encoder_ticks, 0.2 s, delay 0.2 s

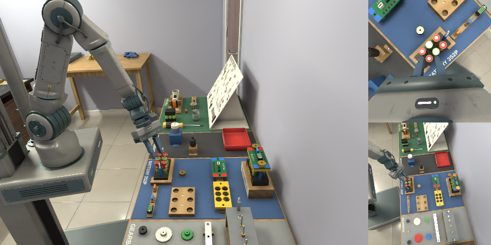R joints 23 21 29 143 -86 32 135, 425 -60 68, 27 -36 -89, -78 -63 1, 26. Torso joints 489. Base. Camera 439 -854 623, 11 87 -48, 99 -16 -6
2304,2284,2377,3672,1069,2411,3585,26,489,0,0,2048

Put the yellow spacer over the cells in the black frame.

2316,2251,2387,3669,1131,2403,3519,32,489,0,0,2048
